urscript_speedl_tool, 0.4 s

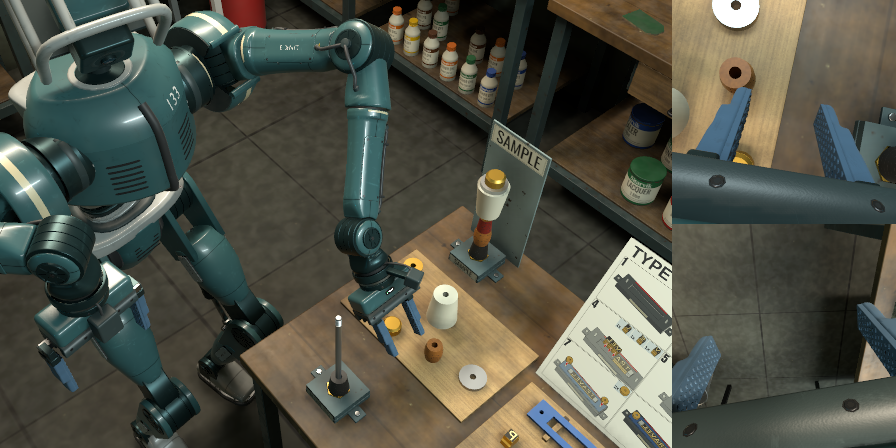R -302 840 508, 0 100 0, 63 0 77, 110. L 116 1087 680, 39 83 -39, -76 5 -65, 51. Base. Camera 1168, 0 76 65, 100 0 0

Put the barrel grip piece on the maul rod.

speedl(in_tool([0.000, 0.000, 0.000, 0.00, 0.00, 0.00]), a=5) # right
rq_move(0) # right
speedl(in_tool([0.017, -0.067, 0.027, 0.69, 0.38, -0.87]), a=5) # left
rq_move(136) # left
set_base([0.000, 0.000, 0.000])
